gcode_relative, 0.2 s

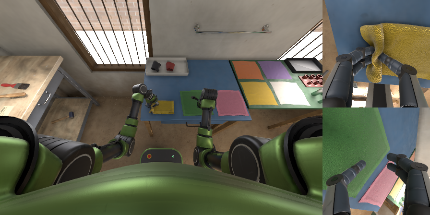R 541 -321 842, 64 -29 -71, 64 -30 71, 44, tips 0 -31 145, 12 30 147, -12 30 147. L 511 76 780, 0 4 -100, 0 -100 -4, 6, tips 0 11 143, 12 -12 146, -12 -12 145. Base. Head 0 63. Camera 96 0 1575, 45 0 -89, 0 -100 0

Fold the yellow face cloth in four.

T1 G91 G1 X0.0 Y0.0 Z0.0 A0.0 B0.0 C0.0 S43.5
T2 G91 G1 X0.6 Y-2.3 Z8.3 A1.1 B0.0 C0.0 S0.3
